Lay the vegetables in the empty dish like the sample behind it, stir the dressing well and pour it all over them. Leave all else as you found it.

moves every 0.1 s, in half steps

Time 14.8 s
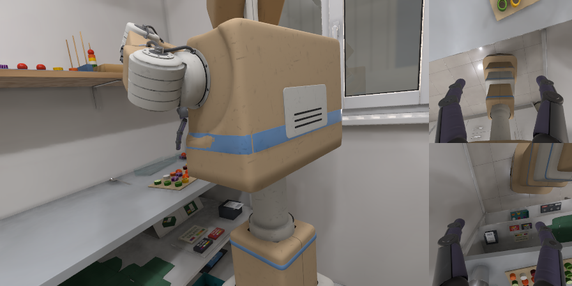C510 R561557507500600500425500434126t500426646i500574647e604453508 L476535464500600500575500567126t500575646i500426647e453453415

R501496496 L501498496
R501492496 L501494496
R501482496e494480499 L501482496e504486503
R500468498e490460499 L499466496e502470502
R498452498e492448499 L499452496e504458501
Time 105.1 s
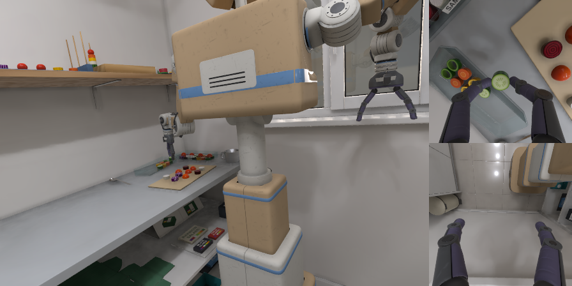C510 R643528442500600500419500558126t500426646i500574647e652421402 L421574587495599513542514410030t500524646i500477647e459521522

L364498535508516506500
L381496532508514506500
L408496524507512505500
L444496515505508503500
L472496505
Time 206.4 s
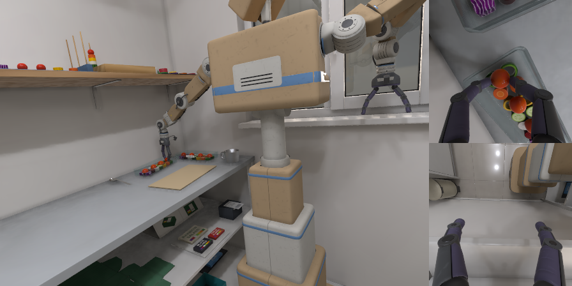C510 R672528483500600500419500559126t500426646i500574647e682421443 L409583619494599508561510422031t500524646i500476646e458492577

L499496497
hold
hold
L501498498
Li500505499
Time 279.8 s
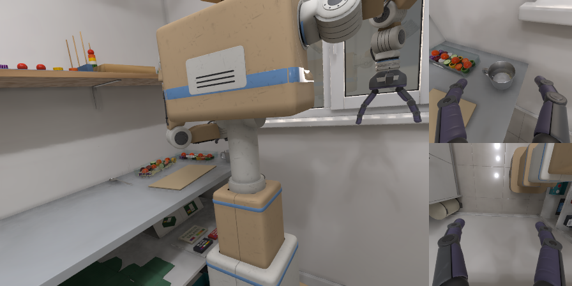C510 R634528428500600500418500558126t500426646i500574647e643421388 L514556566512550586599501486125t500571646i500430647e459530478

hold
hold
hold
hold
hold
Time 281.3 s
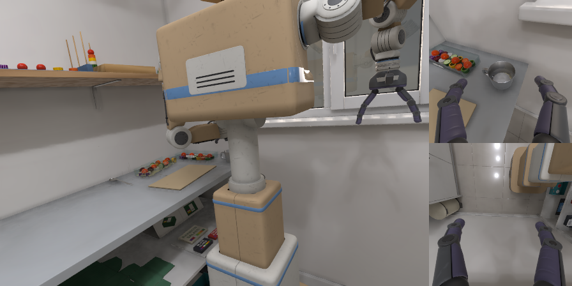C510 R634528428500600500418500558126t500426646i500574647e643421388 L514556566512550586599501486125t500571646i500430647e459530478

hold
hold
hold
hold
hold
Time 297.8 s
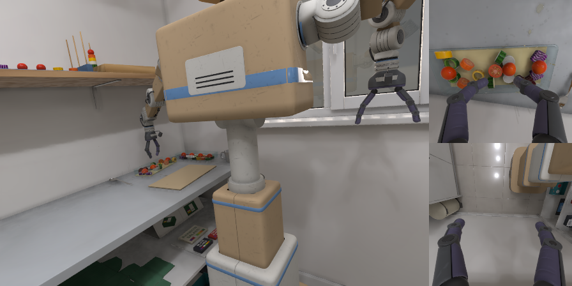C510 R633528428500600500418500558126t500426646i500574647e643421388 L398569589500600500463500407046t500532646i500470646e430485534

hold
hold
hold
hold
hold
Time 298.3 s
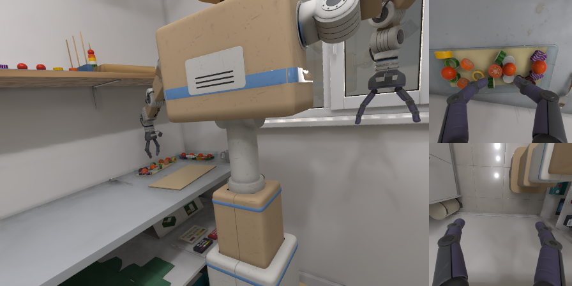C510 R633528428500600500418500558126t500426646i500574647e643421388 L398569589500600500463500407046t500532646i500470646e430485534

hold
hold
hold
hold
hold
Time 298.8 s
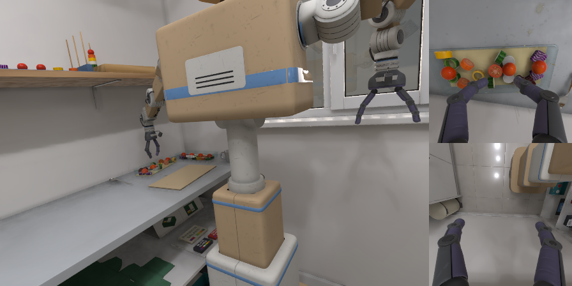C510 R633528428500600500418500558126t500426646i500574647e643421388 L398569589500600500463500407046t500532646i500470646e430485534

hold
hold
hold
hold
hold
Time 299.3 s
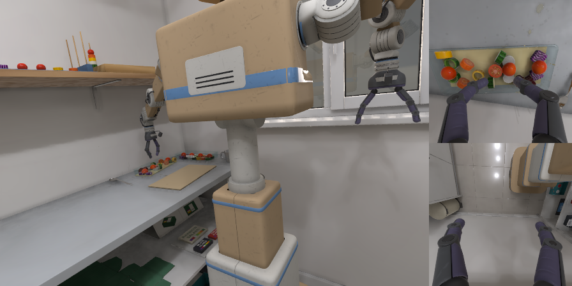C510 R633528428500600500418500558126t500426646i500574647e643421388 L398569589500600500463500407046t500532646i500470646e430485534

hold
hold
hold
hold
hold
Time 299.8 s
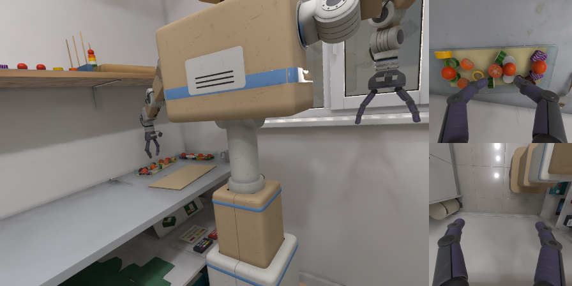C510 R633528428500600500418500558126t500426646i500574647e643421388 L398569589500600500463500407046t500532646i500470646e430485534

hold
hold
hold
hold
hold
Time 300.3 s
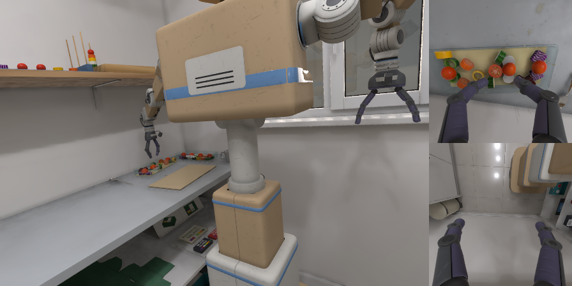C510 R633528428500600500418500558126t500426646i500574647e643421388 L398569589500600500463500407046t500532646i500470646e430485534

hold
hold
hold
hold
hold
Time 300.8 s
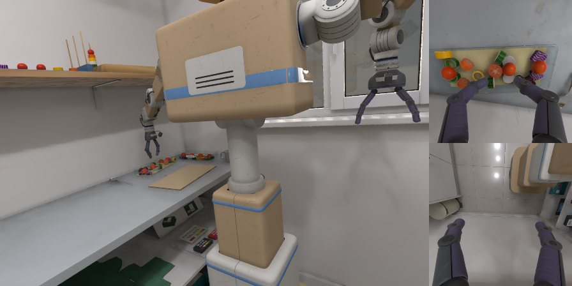C510 R633528428500600500418500558126t500426646i500574647e643421388 L398569589500600500463500407046t500532646i500470646e430485534

hold
hold
hold
hold
hold
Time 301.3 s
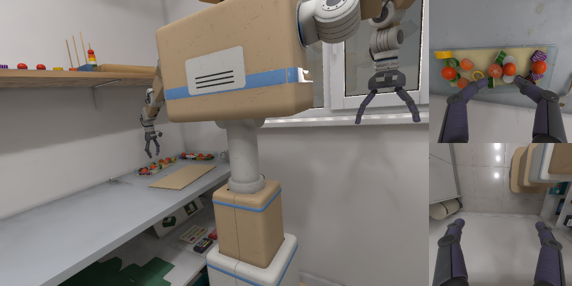C510 R633528428500600500418500558126t500426646i500574647e643421388 L398569589500600500463500407046t500532646i500470646e430485534

hold
hold
hold
hold
hold
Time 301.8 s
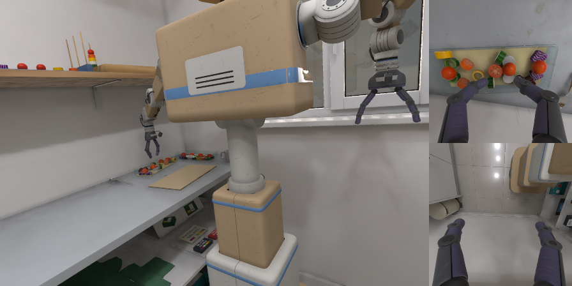C510 R633528428500600500418500558126t500426646i500574647e643421388 L398569589500600500463500407046t500532646i500470646e430485534

hold
B501500500
B506500500
B513500500
B520500500
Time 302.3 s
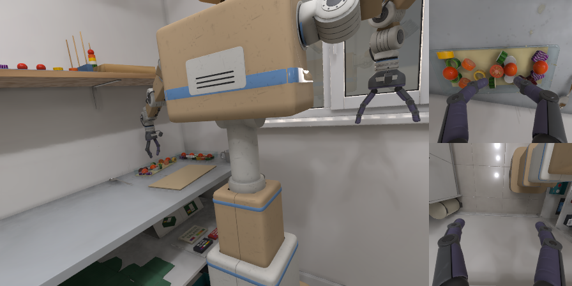C510 R634527430500600500418500558126t500426646i500574647e644421390 L399568590500600500463500407046t500532646i500470646e432485536

B526500500
B532500500
B537501500
B542501499
B544500499
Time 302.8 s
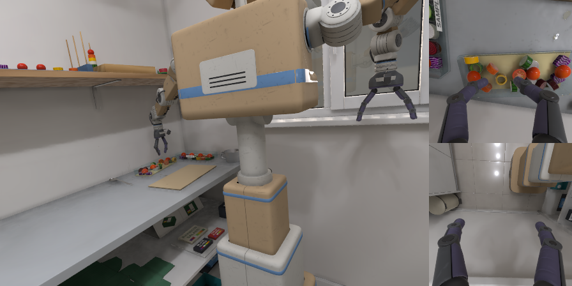C510 R644528444500600500418500558126t500426646i500574647e654421405 L409568605500600500462500407046t500532646i500470646e441485550

B547500500
B548501500
B549501500
B548500499
B546500499
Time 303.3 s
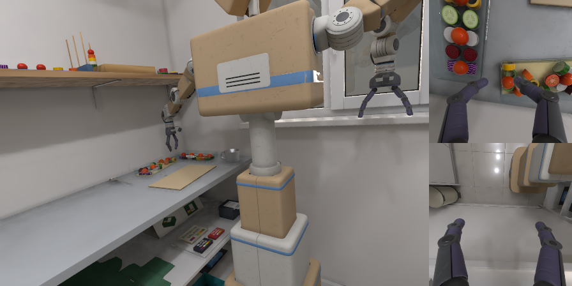C510 R658528465500600500418500558126t500426646i500574647e668421424 L423569625500600500462500407046t500532646i500470646e455485570

B543500500
B539501500
B535500500
B529500500
B523500500
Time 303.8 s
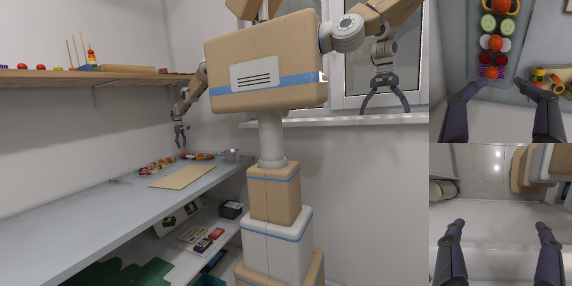C510 R670528481500600500418500558126t500426646i500574647e679421440 L434569642500600500462500407046t500532646i500470646e466485587

L502494494 B516501500
B510500500
hold
hold
hold
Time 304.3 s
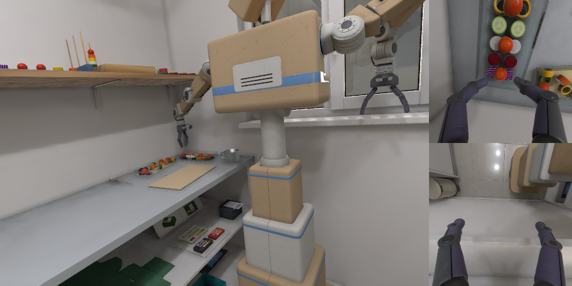C510 R672527484500600500418500558126t500426646i500574647e682421444 L437568645500600500462500407046t500532646i500470646e469485590

hold
hold
hold
hold
hold
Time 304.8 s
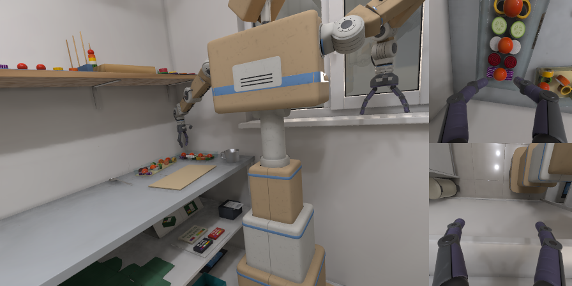C510 R672528484500600500418500558126t500426646i500574647e682421444 L437569646500600500462500407046t500532646i500470646e469485590

L491494482500490500500t500497500i500503500
L476492461500478500500t500494500i500504500
L456490433502464501500t500492499i500512498
L441488413502450501500t500497500i500504500
L433486400500442500500t500496501i500504501
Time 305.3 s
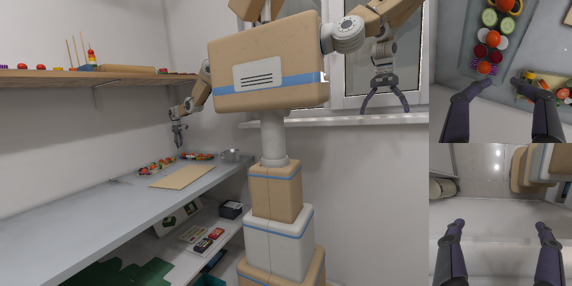C510 R672528484500600500418500558126t500426646i500574647e682421444 L429567634500600501486501401031t500525645i500478646e470501580

L432486402498440499500t500497501i500502501
L432486405497442501500t500496500
L434486406499442502500t500490497i500515495
L449490426499454502500t500499500i500501500
L465492449500470500500t500501501
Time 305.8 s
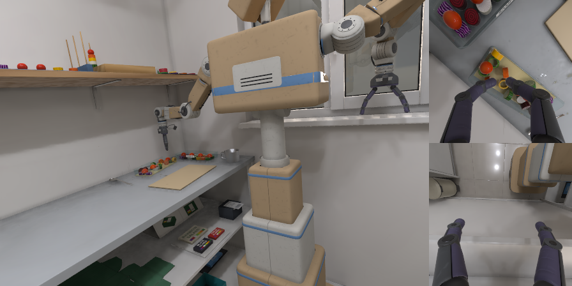C510 R672528484500600500418500558126t500426646i500574647e682421444 L412565611500600501534501406015t500517645i500486644e464507568

L482494473497484501500
L494496488
hold
hold
hold
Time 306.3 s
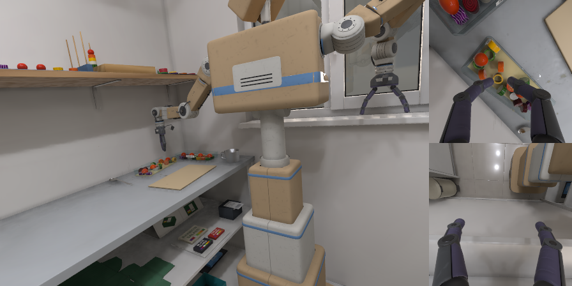C510 R672528484500600500418500558126t500426646i500574647e682421444 L410564608500600500541500409023t500520646i500480646e463507567

hold
hold
L502496497
L505496496
L503496495
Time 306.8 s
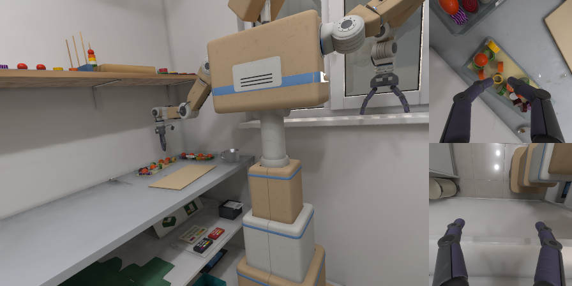C510 R672528484500600500418500558126t500426646i500574647e682421444 L410564608500600500541500409023t500520646i500480646e463507567

hold
hold
hold
R499502497 L501500498
R499516497e499514504 L501512498e502520497
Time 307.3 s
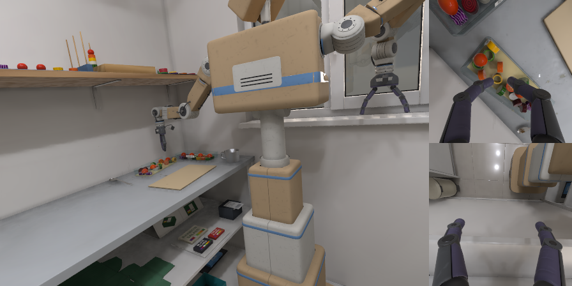C510 R672528484500600500418500558126t500426646i500574647e682421445 L410564608500600500541500409023t500520646i500480646e463507566

R502530497e498530503 L501528498e501538496
R501538496e497540501 L501538496e501548496
R499534497e497534501 L499534497e501540498
R499522497e499522502 L499522497e501526498
hold
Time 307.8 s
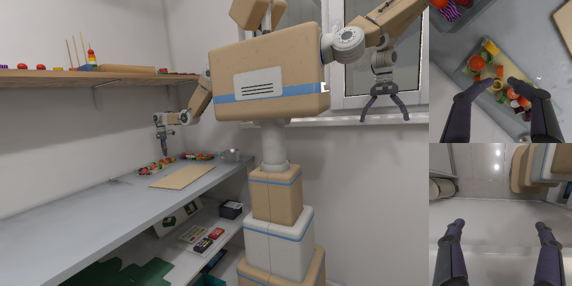C510 R672536484500600500418500558126t500426646i500574647e681429445 L410573608500600499541499409024t500520646i500480646e463517566

hold
hold
hold
R501500498
L499504497
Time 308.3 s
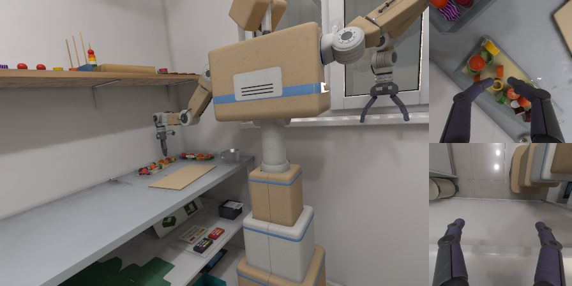C510 R672536484500600500418500558126t500426646i500574647e681429445 L410573608500600499541500409024t500520646i500480646e463517566

L499514497503504499500
L499526497503506499500
L499538497
L498536499500502500500
L498530499
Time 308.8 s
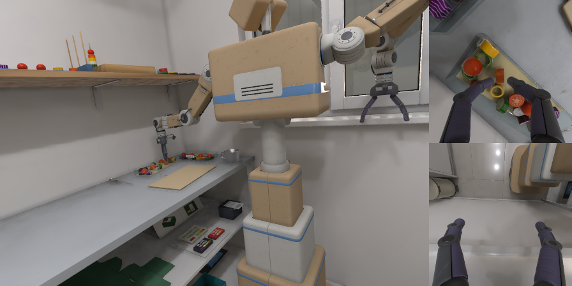C510 R672536484500600500418500558126t500426646i500574647e681429445 L410581608500600500538500407024t500520646i500480646e463516566

L499518497
L499508497
hold
hold
hold
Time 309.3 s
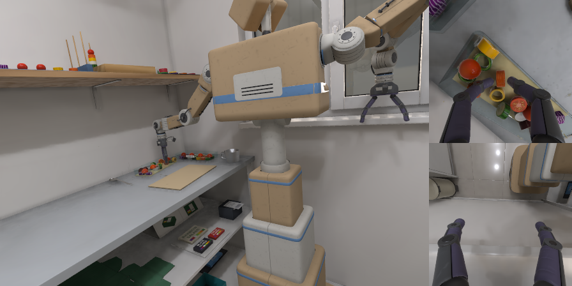C510 R672536484500600500418500558126t500426646i500574647e681429445 L410584608500600500538500407024t500520646i500480646e462516566

Lt500495500i500505500
hold
Lt500494500i500505500
Lt500495500i500505500
Lt500499500i500502500
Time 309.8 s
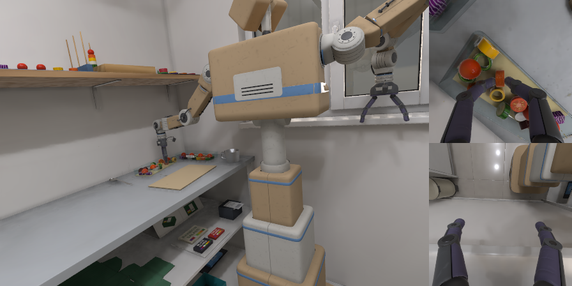C510 R672536484500600500418500558126t500426646i500574647e681429445 L410584608500600500538500407013t500514647i500484647e463516566

Lt500497498i500505498
Lt500496498i500506497
Lt500495498i500507497
L501494496500504500500i500506498
L502490494500510500500
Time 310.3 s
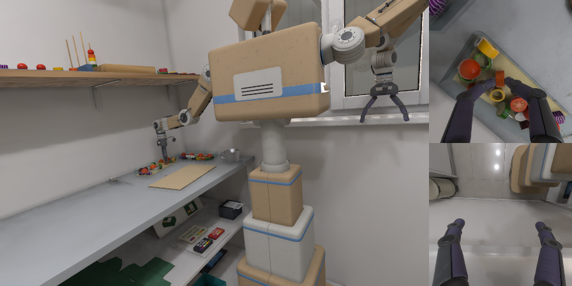C510 R672536484500600500418500558126t500426646i500574647e681429445 L410583608500600500537500407012t500514646i500486646e463516566

L502488490502520501500
L503492485500532500500
L503496482500542500500
L504496481500544500500
L503498482500536500500
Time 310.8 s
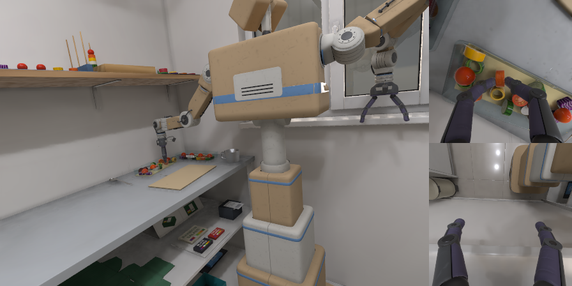C510 R672536484500600500418500558126t500426646i500574647e681429445 L410582605500600500508500400012t500514646i500485646e464519563

L504504488500524500500
L502504494500512500500
L499502497
L499498497500502500500
hold
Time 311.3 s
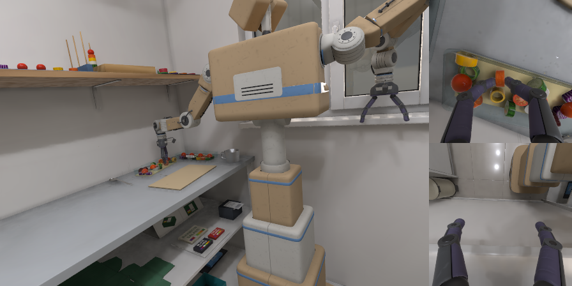C510 R672536484500600500418500558126t500426646i500574647e681429445 L410584603500600500497500400012t500514646i500485646e464519562

hold
hold
Lt500498499i500503499
Lt500499500i500501500
Lt500502500i500498500
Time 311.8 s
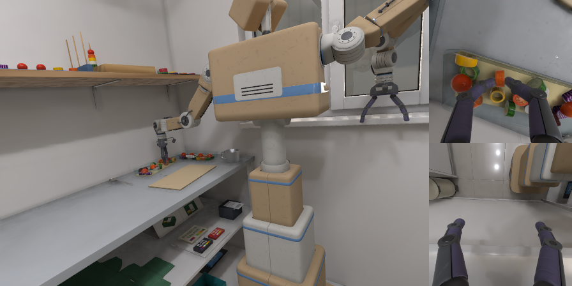C510 R672536484500600500418500558126t500426646i500574647e681429445 L411584603500600500496500400013t500515646i500485647e464519562

Lt500504500i500496500
Lt500507500i500494500
hold
Lt500503500i500498500
hold
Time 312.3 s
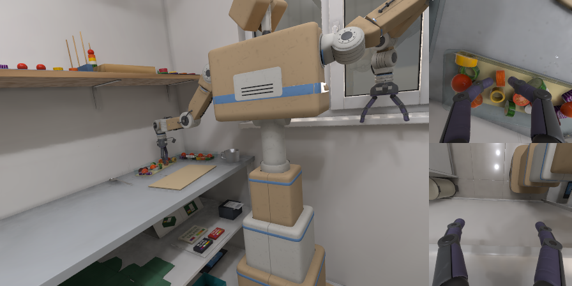C510 R672536484500600500418500558126t500426646i500574647e681429445 L411583603500600500496500400026t500522646i500479647e464519562

L499496502
L499496509
L500492514
L502490518
L502486518
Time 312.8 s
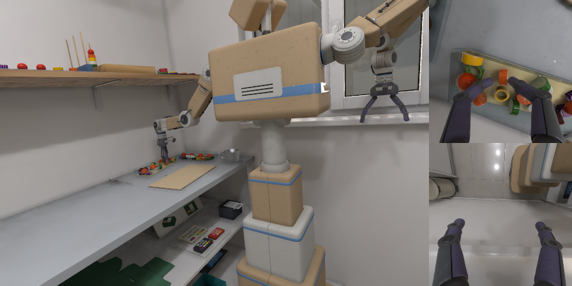C510 R672536484500600500418500558126t500426646i500574647e681429445 L410583606500600500496500400026t500522646i500479647e463517564

L504486519
L503484517
L501478513
L500472507
L502468501
